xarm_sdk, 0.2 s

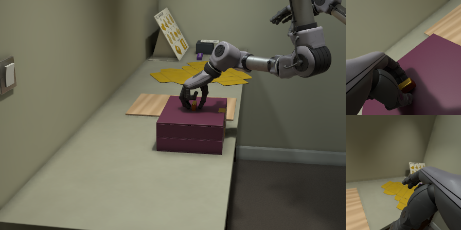R 432 -227 333, 38 42 -82, 92 -14 36, 96, tips 15 -12 123, 26 105 124, 5 106 125, -16 106 122, -40 102 103. L 324 327 121, 2 0 -100, -72 -69 -2, 26, tips 15 -26 125, 22 -67 125, 5 -68 126, -11 -40 66, -27 -38 59. Base. Camera -983 1381 676, 76 -56 -33, -59 -81 0
right.set_servo_cartesian([431.5, -226.8, 333.4, 156.6, -26.2, 92.5])
right.set_gripper_position(850)
right.move_thumb(15.0, -12.1, 123.1)
right.move_index(25.9, 105.4, 124.4)
right.move_middle(5.0, 106.3, 125.3)
right.move_ring(-16.1, 106.2, 121.7)
right.move_little(-39.7, 102.0, 103.2)
left.set_servo_cartesian([324.3, 326.9, 121.5, -179.0, -0.6, -46.3])
left.set_gripper_position(232)
left.move_thumb(14.7, -26.4, 124.7)
left.move_index(22.3, -67.5, 125.0)
left.move_middle(5.0, -67.7, 125.6)
left.move_ring(-11.3, -40.3, 65.9)
left.move_little(-27.0, -37.6, 59.2)
base.move(0.0, 0.0, 0.0)

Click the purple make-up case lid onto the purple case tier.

right.set_servo_cartesian([431.3, -227.0, 333.5, 156.6, -26.2, 92.5])
left.set_servo_cartesian([323.2, 327.0, 139.2, -178.9, -0.6, -46.3])
left.set_gripper_position(282)
left.move_thumb(15.3, -21.6, 124.7)
left.move_index(22.3, -71.0, 125.5)
left.move_middle(5.0, -70.7, 125.1)
left.move_ring(-11.5, -40.0, 65.3)
left.move_little(-27.5, -38.2, 58.9)
base.move(-0.1, 0.0, 0.0)
